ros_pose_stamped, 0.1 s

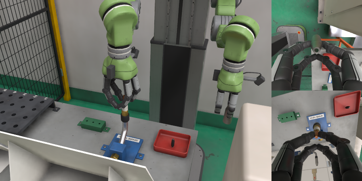R 570 -43 190, 0 -1 -100, 17 99 -1, 4, tips 18 -10 145, 18 10 145, -18 5 147, -18 -5 147. L 428 246 127, 0 0 -100, 100 0 0, 19, tips 18 16 145, 18 -19 145, -18 -4 145, -18 5 145. Base. Camera 1146 204 627, -80 -28 -54, -33 95 -1
right_pose: {position: {x: 0.5698, y: -0.0432, z: 0.1899}, orientation: {x: -0.086, y: -0.996, z: 0.007, w: 0.001}}
right_gripper: {position: 0.0040}
right_thumb: {thumb_x: 0.0184, thumb_y: -0.0100, thumb_z: 0.1454}
right_index: {index_x: 0.0184, index_y: 0.0100, index_z: 0.1453}
right_middle: {middle_x: -0.0184, middle_y: 0.0049, middle_z: 0.1466}
right_ring: {ring_x: -0.0184, ring_y: -0.0052, ring_z: 0.1465}
left_pose: {position: {x: 0.4285, y: 0.2464, z: 0.1268}, orientation: {x: 0.706, y: 0.709, z: -0.001, w: 0.000}}
left_gripper: {position: 0.0187}
left_thumb: {thumb_x: 0.0185, thumb_y: 0.0161, thumb_z: 0.1454}
left_index: {index_x: 0.0184, index_y: -0.0186, index_z: 0.1451}
left_middle: {middle_x: -0.0184, middle_y: -0.0042, middle_z: 0.1450}
left_ring: {ring_x: -0.0184, ring_y: 0.0046, ring_z: 0.1448}
base: {forward: 0.0000, left: 0.0000, turn_left: 0.000}

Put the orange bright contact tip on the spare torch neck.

right_pose: {position: {x: 0.5658, y: -0.0515, z: 0.1881}, orientation: {x: -0.329, y: -0.944, z: 0.007, w: 0.003}}
right_gripper: {position: 0.0000}
right_thumb: {thumb_x: 0.0185, thumb_y: 0.0038, thumb_z: 0.1387}
right_index: {index_x: 0.0184, index_y: -0.0099, index_z: 0.1355}
right_middle: {middle_x: -0.0184, middle_y: -0.0191, middle_z: 0.1334}
right_ring: {ring_x: -0.0184, ring_y: 0.0182, ring_z: 0.1333}
left_pose: {position: {x: 0.4286, y: 0.2463, z: 0.1271}, orientation: {x: 0.706, y: 0.709, z: 0.000, w: 0.000}}
left_gripper: {position: 0.0040}
left_thumb: {thumb_x: 0.0185, thumb_y: -0.0171, thumb_z: 0.1263}
left_index: {index_x: 0.0174, index_y: 0.0291, index_z: 0.1093}
left_middle: {middle_x: -0.0184, middle_y: 0.0390, middle_z: 0.1064}
left_ring: {ring_x: -0.0184, ring_y: -0.0385, ring_z: 0.1063}
base: {forward: 0.0001, left: 0.0002, turn_left: 0.000}
